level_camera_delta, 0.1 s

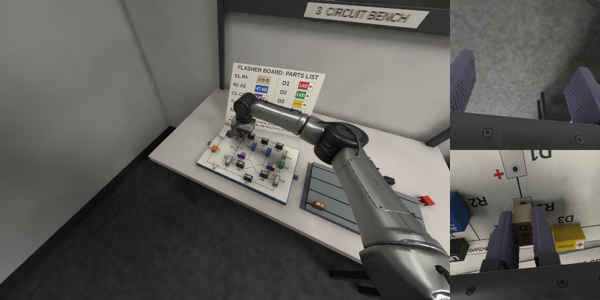R 80 521 493, 1 100 0, -89 1 45, 17. L -564 294 66, 0 100 0, 43 0 90, 94. Base. Head -25 52. Camera 558, 0 79 62, 100 0 0

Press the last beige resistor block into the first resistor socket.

R501507500500500500483 L500500500 B500500500
